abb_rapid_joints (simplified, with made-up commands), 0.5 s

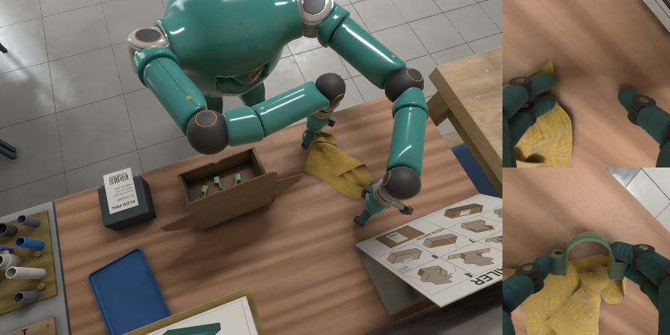R joints 135 21 -80 93 -79 85 149, 383 142 825, 1 1 -100, -67 74 0, 58, tips 0 -39 145, 12 30 146, -12 42 147. L joints 107 53 -56 72 -98 101 -10, 633 202 797, -1 1 -100, 64 -77 -1, 60, tips 0 39 146, 12 -38 147, -12 -38 146. Torso joints 304. Base. Camera 715 -180 1646, -33 13 -93, 33 94 1
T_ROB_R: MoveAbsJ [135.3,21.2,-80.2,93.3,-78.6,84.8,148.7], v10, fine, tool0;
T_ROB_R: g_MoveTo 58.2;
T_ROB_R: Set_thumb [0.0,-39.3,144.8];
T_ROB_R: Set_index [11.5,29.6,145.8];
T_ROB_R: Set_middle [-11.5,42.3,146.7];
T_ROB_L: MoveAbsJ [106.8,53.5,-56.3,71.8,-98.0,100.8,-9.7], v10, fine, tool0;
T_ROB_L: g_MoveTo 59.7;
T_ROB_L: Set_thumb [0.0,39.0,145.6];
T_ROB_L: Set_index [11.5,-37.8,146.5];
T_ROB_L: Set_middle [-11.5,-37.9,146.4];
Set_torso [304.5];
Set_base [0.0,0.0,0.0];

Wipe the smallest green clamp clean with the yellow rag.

T_ROB_R: MoveAbsJ [134.6,9.2,-81.4,59.4,-79.3,87.5,126.5], v300, fine, tool0;
T_ROB_R: g_MoveTo 43.2;
T_ROB_R: Set_thumb [0.0,-5.4,136.0];
T_ROB_R: Set_index [11.5,11.1,140.9];
T_ROB_R: Set_middle [-11.5,13.3,141.4];
T_ROB_L: MoveAbsJ [105.0,53.9,-56.3,72.4,-98.5,98.6,-10.1], v20, fine, tool0;
T_ROB_L: g_MoveTo 62.5;
T_ROB_L: Set_thumb [0.0,39.8,145.5];
T_ROB_L: Set_index [11.5,-35.8,146.7];
T_ROB_L: Set_middle [-11.5,-43.9,148.4];
Set_base [0.1,0.0,0.0];
